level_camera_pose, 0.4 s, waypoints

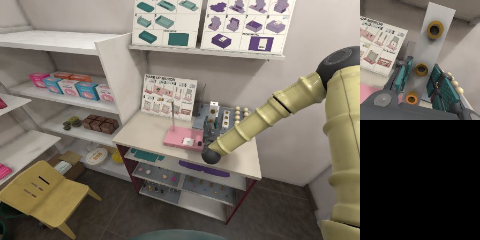R 178 512 615, 17 0 99, 99 0 -17, 40. Base. Camera 677, 0 63 78, 100 0 0
R544628404517500599599500483040 B500500500

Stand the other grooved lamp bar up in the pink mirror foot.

R544641404517500598598500483001
